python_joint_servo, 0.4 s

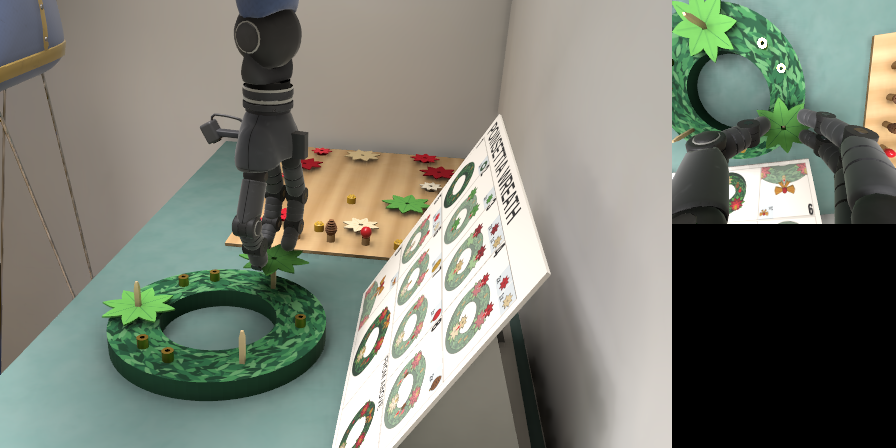R joints 106 54 -122 118 -69 -1 74, 644 -349 86, 0 0 -100, 23 97 0, 36, tips 0 -30 176, 15 26 177, -15 32 179. Torso joints 762. Base. Camera 798 -1172 476, -7 92 -40, 99 10 3
arm.servo_j([1.844, 0.947, -2.131, 2.053, -1.204, -0.017, 1.291])
arm.gripper.move(0.036)
arm.move_thumb(0.000, -0.030, 0.176)
arm.move_index(0.015, 0.026, 0.177)
arm.move_middle(-0.015, 0.032, 0.179)
torso.move(0.762)
base.move(0.000, 0.000, 0.000)

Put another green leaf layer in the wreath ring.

arm.servo_j([1.826, 0.943, -2.138, 2.046, -1.188, -0.033, 1.286])
arm.gripper.move(0.021)
arm.move_thumb(0.000, -0.023, 0.174)
arm.move_index(0.015, 0.024, 0.176)
arm.move_middle(-0.015, 0.024, 0.177)
torso.move(0.764)
